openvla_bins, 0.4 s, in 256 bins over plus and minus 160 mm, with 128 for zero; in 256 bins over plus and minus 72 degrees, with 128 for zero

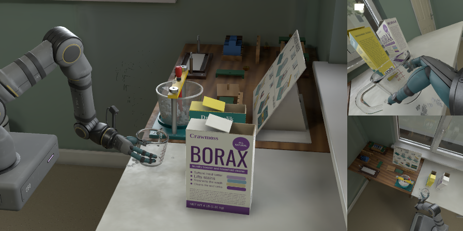R -68 105 1590, 93 21 29, 19 41 -89, 80, tips 13 -10 103, 17 83 105, 2 81 106. Base. Camera 821, -1 -91 -42

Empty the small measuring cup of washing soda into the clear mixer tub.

128 134 131 128 128 128 208 128 128 128 128 128 128 128 128 128 128 128 128
